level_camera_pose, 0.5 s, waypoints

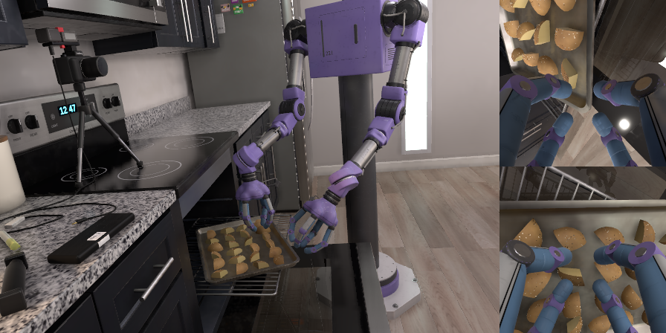R -44 636 1396, 7 98 -18, -54 -11 -84, 46, tips 0 -32 179, 33 0 179, 0 33 179, -33 0 179. L 102 648 1224, -65 74 -16, 35 48 80, 45, tips 0 33 179, 32 0 179, 0 -32 179, -32 0 179. Camera 712, -3 27 96, 99 12 0
R489659599507598482446489416046t500500500i500500500m500500500r500500500 L526662556435574484535548580045t500500500i500500500m500500500r500500500

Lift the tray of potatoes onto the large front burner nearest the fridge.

R489659599507598483446489417046 L522670555435574484536548580046
